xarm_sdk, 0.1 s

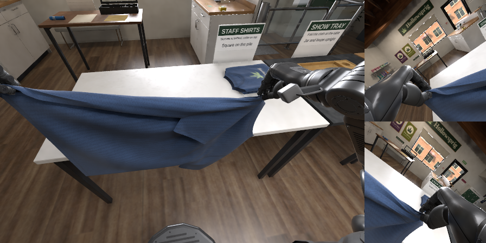R 408 -303 317, 41 0 -91, 91 1 41, 0, tips 11 35 124, 21 50 125, 1 51 127, -12 47 122, -28 49 109. L 406 305 407, 49 0 -87, -87 -1 -49, 0, tips 16 -36 125, 22 -50 126, 5 -51 126, -13 -47 121, -28 -49 109. Base. Head -9 46. Camera 87 -12 589, 66 -11 -74, -15 -99 1
right.set_servo_cartesian([408.4, -302.9, 317.3, 156.0, 0.1, 90.3])
right.set_gripper_position(0)
right.move_thumb(11.1, 35.3, 124.4)
right.move_index(21.3, 49.7, 125.5)
right.move_middle(1.4, 50.6, 127.1)
right.move_ring(-12.3, 47.2, 121.9)
right.move_little(-28.1, 49.2, 108.8)
left.set_servo_cartesian([406.3, 304.8, 406.6, -150.6, -0.2, -89.5])
left.set_gripper_position(0)
left.move_thumb(16.5, -36.1, 124.9)
left.move_index(21.8, -50.1, 125.6)
left.move_middle(5.4, -50.9, 126.1)
left.move_ring(-12.6, -47.1, 121.3)
left.move_little(-27.7, -48.6, 109.0)
base.move(0.0, 0.0, 0.0)
head.move(-8.7, 45.7)

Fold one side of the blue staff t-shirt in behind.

right.set_servo_cartesian([408.1, -304.0, 296.4, 159.0, 0.1, 90.3])
right.set_gripper_position(1)
right.move_thumb(20.2, 78.3, 101.4)
right.move_index(18.0, 24.7, 112.8)
right.move_middle(5.8, 35.5, 118.4)
right.move_ring(-12.3, 48.0, 121.9)
right.move_little(-28.0, 49.1, 108.7)
left.set_servo_cartesian([406.0, 304.0, 386.2, -153.8, 0.3, -90.0])
left.set_gripper_position(4)
left.move_thumb(21.2, -78.1, 100.9)
left.move_index(17.6, -25.4, 112.5)
left.move_middle(4.9, -38.1, 118.7)
left.move_ring(-12.4, -47.5, 121.9)
left.move_little(-27.6, -48.6, 109.0)
base.move(0.0, 0.1, 0.0)
head.move(-8.8, 45.7)
